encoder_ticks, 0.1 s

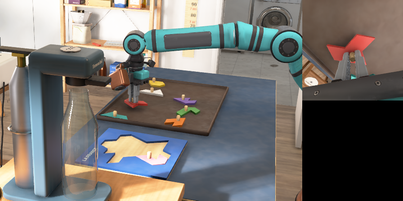R joints -7 35 63 0 82 -58, 984 110 48, 0 0 -100, -91 42 0, 12. Camera 612 1732 633, 17 -93 -33, -98 -20 4
1971,2442,2761,2049,2985,1386,12

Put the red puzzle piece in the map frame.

1944,2445,2722,2049,3021,1495,0
